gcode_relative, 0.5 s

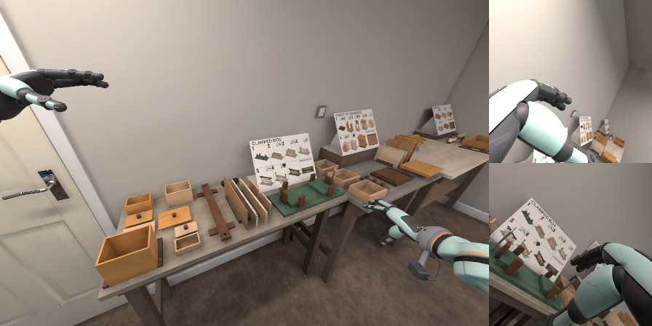R 493 -360 218, 57 8 -82, 81 11 58, 81, tips 13 -10 103, 18 89 104, 3 90 105. L 422 273 571, 7 -99 -13, -94 -2 -35, 81, tips 13 8 104, 18 -86 105, 3 -87 105. Base. Head 2 21. Camera 147 3 589, 89 3 -46, 3 -100 0

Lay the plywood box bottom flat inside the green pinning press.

T2 G91 G1 X-5.1 Y16.2 Z-53.4 A16.7 B-7.3 C-1.6 S38.3
T2 M100 (thumb) 0.1 -18.0 0.3
T2 M100 (index) -0.1 17.8 0.3
T2 M100 (middle) 0.1 17.8 0.0
